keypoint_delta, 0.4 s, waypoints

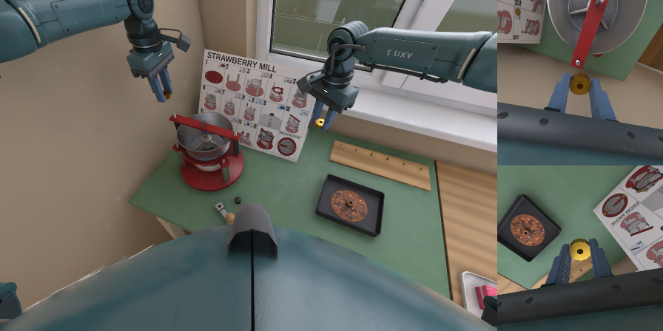R 200 402 458, 1 100 -1, -57 1 82, 27. L -227 347 511, -1 100 0, -28 -1 -96, 29. Base. Head 1 53. Camera 622, 0 79 61, 100 0 0

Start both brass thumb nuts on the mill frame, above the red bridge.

R383486489478500500521500503 L500518499523501509477500490 B500500500 E500500
